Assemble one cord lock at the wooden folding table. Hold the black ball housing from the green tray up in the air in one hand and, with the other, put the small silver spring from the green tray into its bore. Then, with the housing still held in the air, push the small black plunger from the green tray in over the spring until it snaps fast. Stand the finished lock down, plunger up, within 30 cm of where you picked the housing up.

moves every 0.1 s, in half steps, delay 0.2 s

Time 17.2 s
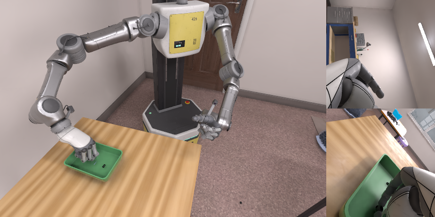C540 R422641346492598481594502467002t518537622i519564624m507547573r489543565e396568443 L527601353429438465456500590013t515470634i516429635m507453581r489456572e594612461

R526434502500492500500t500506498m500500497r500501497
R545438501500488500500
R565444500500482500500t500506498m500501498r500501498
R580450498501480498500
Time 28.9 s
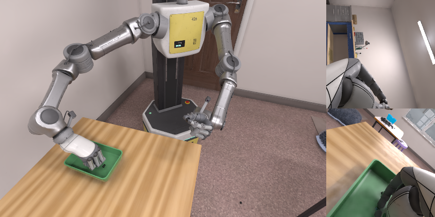C540 R431643342501600494594497465000t518540622i520561623m507547580r489543571e405576433 L517593347429438465456500590000t517460634i517438635m507451568r489453560e583600454

Rt500502499i500499499 Lt502466483
Rt501505498i501496498m500501498r500501497 Lt502466483
Rm500500496r500500497 Lt502466483
Ri501495498r500500497 Lt502466484
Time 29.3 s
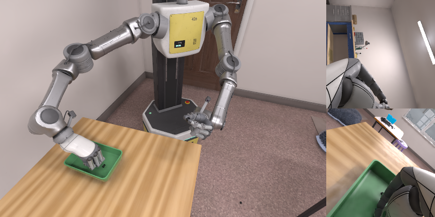C540 R431642342501600494594497465000t518543623i519558624m507547580r489543571e405576433 L517593347429438465456500590000t517460634i517438635m507451568r489453560e583600454

Rm500500497r500500497 Lt502466484
Rm500500497r500500497 Lt502466484
Lt502466483
R501496503m500500497r500501497 Lt502466483
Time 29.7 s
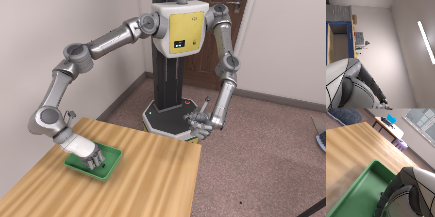C540 R431643342501600494594497465000t518543622i520558623m507547576r489543568e405576433 L517593347429438465456500590000t517461634i517438635m507451568r489453560e583600454

R501492503 Lt502466483
R501488503m500500497r500501497 Lt502466484
R501484503 Lt502466484
R501480503m500501498r500501498 Lt502466484
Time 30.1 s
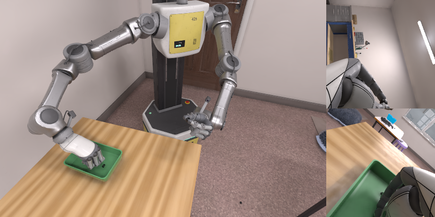C540 R431642342501600494594497465000t518543622i520557624m507547572r489544564e405576433 L517593347429438465456500590000t517461634i517438635m507451568r489453560e583600454

R501478503 Lt502466483
R503484504 Lt502466483
Lt502466483
Lt502466484
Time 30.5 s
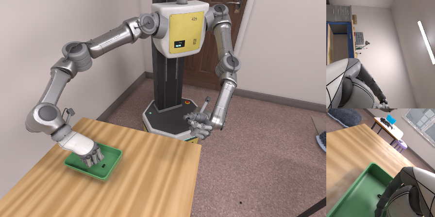C540 R431639342501600494594497465000t518543623i520557624m507548570r489545562e405574434 L517593347429438465456500590000t517461634i517438635m507451568r489453560e584600454

Lt502466484
Lt502466484
R501490503 Lt502466483
R501482503 Lt502466483
R503468504497500501500 Lt502466483
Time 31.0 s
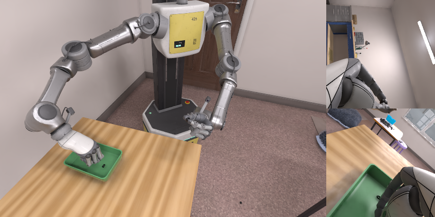C540 R431638342501600494594497465000t518543623i520557624m507548570r489546562e404573434 L517593347429438465456500590000t517461634i517438635m507451568r489453560e584600454

R504456505 Lt502466483
R514446507494498499500 Lt502466484
R528444510488494498500 Lt502466484
R545446514479492498500 Lt502466483
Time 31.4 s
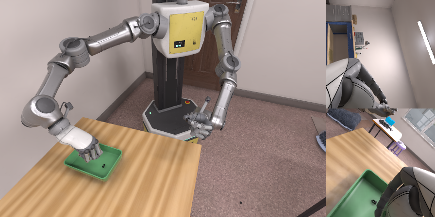C540 R431631342500600493594497466000t518543623i520557624m507548570r489546562e403570435 L517593347429438465456500590000t517461634i517438635m507451568r489453560e584600454

R556450518472490497500 Lt501466483
R566454521469486495500 Lt501466483
R569458520468486497500 Lt501466484
R570458521468486497500 Lt501466484
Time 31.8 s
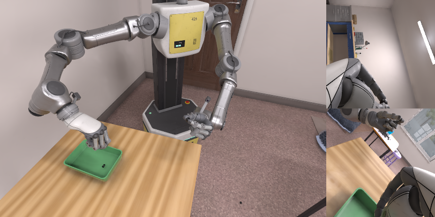C540 R442621344503597476596491473000t518543623i520557624m507548570r489546562e397563441 L517593347429438465456500590000t517461634i517438635m507451568r489453560e583600454

R570458521466486496500 Lt501466483i507535480
R569458520466484496500 Lt501466483
R569458520466484496500 Lt501466483
R570460518467486494500 Lt501466483
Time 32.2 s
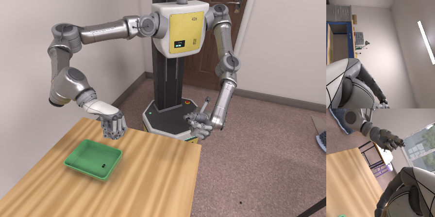C540 R457612347508588454598484486000t518543623i520557624m507548570r489546562e393559447 L517593347429438465456500590000t517461634i518438635m507451568r489453560e583600454

R570460518467486494500 Lt501466483
R570460518466486496500 Lt501466483
R569460520468486497500 Lt501466483
R570460518468486497500 Lt501466483
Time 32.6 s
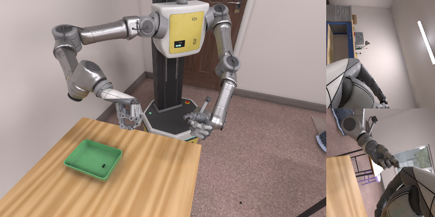C540 R472603350517574435598479501000t518543623i520557624m507548570r489546562e392561450 L517593347429438465456500590000t517461634i518438635m507451568r489453560e583600454

R570460518466484496500 Lt501466483
R570460518466484496500 Lt501466483
R570460518466486496500 Lt501466483
R570460516466486496500 Lt501466483
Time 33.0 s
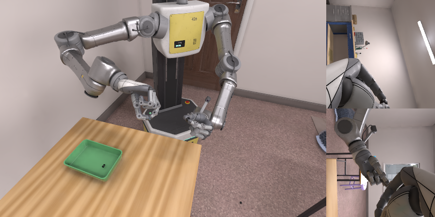C540 R487594353526556421596479517000t518543623i520557624m507548570r489546562e392567450 L517593347429438465456500590000t517461634i518438635m507451568r489453560e583600454

R570462516468486497500 Lt501466483
R566464512470486498500 Lt501466483
R562470507472486497500 Lt501466483
R552484495479490498500 Lt501466483
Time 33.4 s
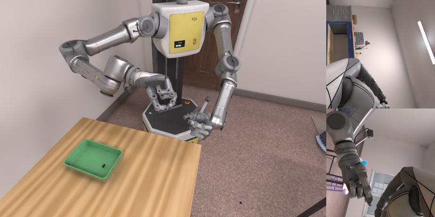C540 R502585355535536413594483531000t518543623i520557624m507548570r489546562e396576446 L517593347429438465456500590000t517461634i518438635m507451568r489453560e583600454

R542496484486494497500 Lt501466483
R533508474492496498500 Lt501466483
R525518470e540548475 Lt501466483
R516518474 Lt501466483
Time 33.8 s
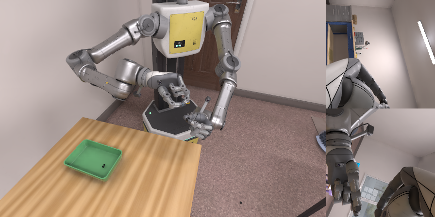C540 R513582353541523412591486539000t518543623i520557624m507548570r489546562e403585440 L517593347429438465456500590000t517461634i518438635m507451568r489453560e583600454

R511514483 Lt501466483
R506508492 Lt501466483
R502504496 Lt501466483
Lt501466483
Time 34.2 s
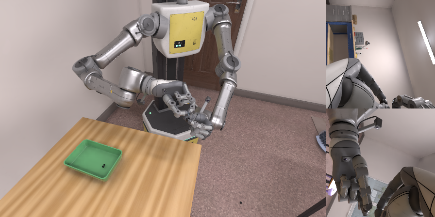C540 R516586347542522412591486540000t518543623i520557624m507548570r489546562e409592436 L517593347429438465456500590000t517461634i518438635m507451568r489453560e583600454

Lt501466483
Lt501466483
Lt501466484
Lt501466484
R503500504507500504500 Lt501466483
R501502503516498508500 Lt501466483
R499500502516498508500 Lt501466483
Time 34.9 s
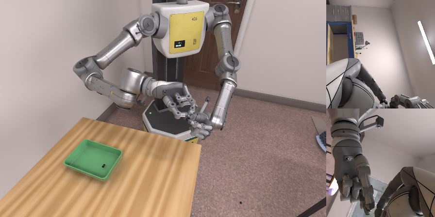C540 R516587347542522412591486540000t518543623i520557624m507548570r489546562e410593435 L517593347429438465456500590000t517461634i518438635m507451568r489453560e583600454

R499502502511498506500 Lt501466484
R501502503505498503500 Lt501466484
R501500503 Lt501466484
R501500503 Lt501466483
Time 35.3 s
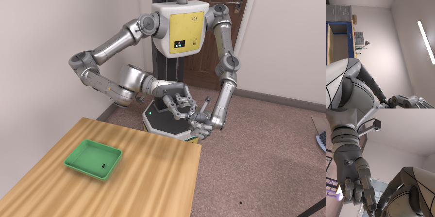C540 R516588347541532415591487539000t518543623i520557624m507548570r489546562e408585433 L517593347429438465456500590000t517461634i518438635m507451568r489453560e583600454

Lt501466483
Lt501466483
Ri500497498 Lt501466483
Rt500503499i500498499r500500501 Lt501466483
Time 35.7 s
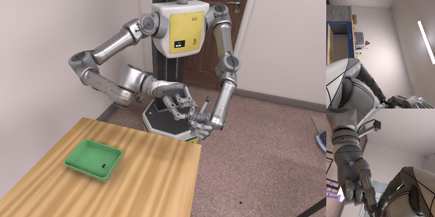C540 R516588347542533415591487540000t518543623i520557624m507548570r489546562e408585433 L517593347429439465456500590000t517461634i518438635m507451568r489453560e583600454

Rt500501500i500499500r500500501 Lt501466483
Rt500499500i501500500r500500499 Lt501466484
Ri500501500r500500499 Lt501466484
Rt500498500 Lt501466484
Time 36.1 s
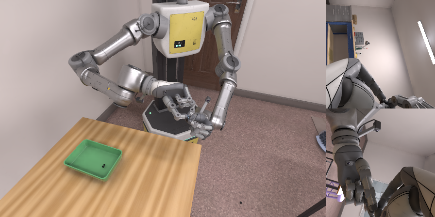C540 R516589347542533415591487540000t518543623i519558624m507548570r489546562e408585433 L517593347429439465456500590000t517461634i518438635m507451568r489453560e583600454

Ri500502500 Lt501466484
Rt499496500i499504500 Lt501466483
Rt499493500i499506500m500499503r500499503 Lt501466483
Rt499492500m500499506r500499506 Lt501466483
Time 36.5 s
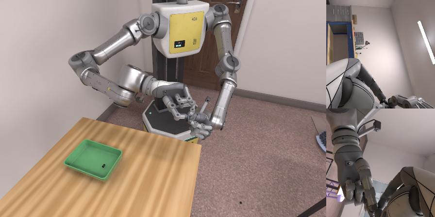C540 R516589347542533415591487540000t518542622i520559624m507548570r489546561e408585433 L517593347429439465456500590000t517461634i518438635m507451568r489453560e583600454

Rt499495500m499500507r500498507 Lt501466483
Rt500499500m500500503r500499506 Lt501466484
R503494504t500502500m500500502r500499504 Lt501466484
R502490505m500500502 Lt501466484
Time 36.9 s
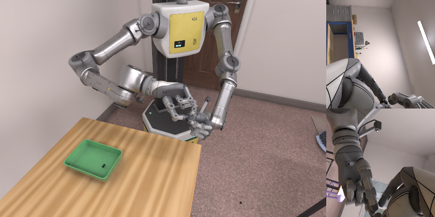C540 R516589347542533416591487540005t517535622i519565624m507547575r489544567e408585433 L517593347429438465456500590000t517461634i518438635m507451568r489453560e583600454

R497484510 Lt501466484
R494480517t500499500i500501500m500500502r500500501 Lt501466483
R485476528503502499500t500499500m500500502 Lt501466483
R474476536504502500500m500500502 Lt501466483
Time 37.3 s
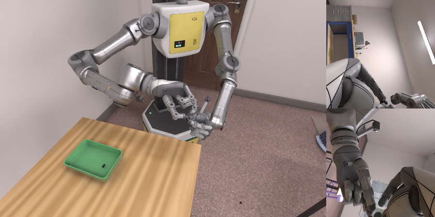C540 R516587348542533415591487540003t517536622i519565624m507547577r489543570e408583433 L517593347429438465456500590000t517461634i518438635m507451568r489453560e583600454

R462486534509504500500 Lt501466484
R450500526515508501500 Lt501466484
R439516509523512503500 Lt501466484
R434526493529514504500 Lt501466484
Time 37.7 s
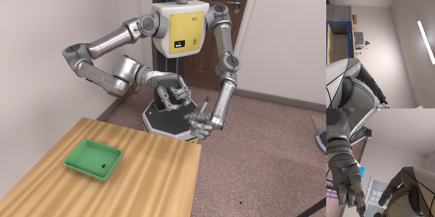C540 R510584354540537416592486537005t517536622i519566624m507547579r489543571e401577438 L517593347429438465456500590000t517461634i518438635m507451568r489453560e583600454

R431532485531516505500 Lt501466484
R432534483531516505500 Lt501466484
R430534482531516505500 Lt501466483
R430534482531518505500 Lt501466483
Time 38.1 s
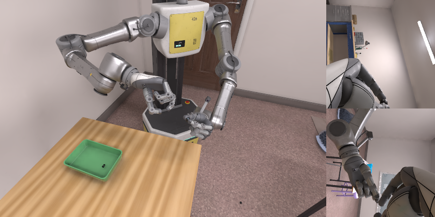C540 R496590353531554422595482525005t517536622i519566624m507547580r489543571e396567444 L517593347429438465456500590000t517461634i518438635m507451568r489453560e583600454

R430534482531518505500 Lt501466484
R430534482531516505500 Lt501466484
R430534482532516503500 Lt501466484
R429534481531516505500 Lt501466484
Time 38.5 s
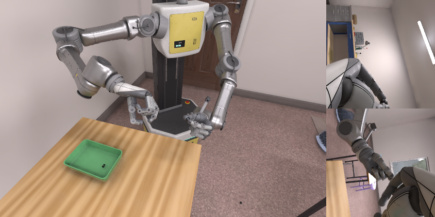C540 R480598349520572433598481508005t517536622i519566624m507547580r489543571e394560446 L517593347429438465456500590000t517461634i518438635m507451568r489453560e583600454

R431534480531518505500 Lt501466484
R431536480533518506500 Lt501466484
R431536480533516506500 Lt501466484
R429534481531516505500 Lt501466484
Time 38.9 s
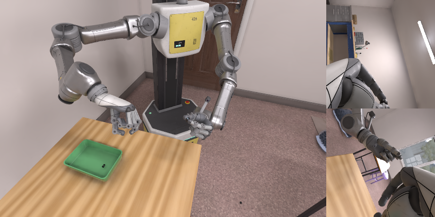C540 R464607345511586450598483492005t517536622i519566624m507547580r489543571e395558445 L517593347429439465456500590000t517461634i518438635m507451568r489453560e583600454

R430536482531516505500 Lt501466484
R433538481531516505500 Lt501466484
R441538483527514505500 Lt501466484
R453542487521512504500 Lt501466484
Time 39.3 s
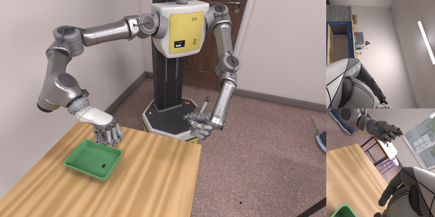C540 R449616341504596472597490478005t517535622i519566624m507547580r489543571e399560439 L517593347429439465456500590000t517461634i518438635m507451568r489453560e583600454

R468546492513508505500 Lt501466484
R484548496507504504500 Lt501466484
R493544501504502502500 Lt501466484
R498538504 Lt501466484
